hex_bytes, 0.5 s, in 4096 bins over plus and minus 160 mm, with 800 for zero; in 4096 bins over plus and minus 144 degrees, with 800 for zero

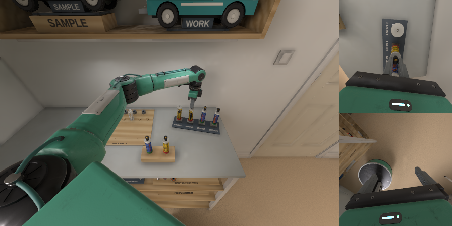R 550 513 6, 0 100 0, 86 0 -51, 110. L 142 496 633, 0 100 0, 32 0 95, 15. Base. Head 31 41. Camera 658, 0 66 75, 100 0 0

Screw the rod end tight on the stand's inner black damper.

800800800800800800000800807800801800B89FFF800800800800800
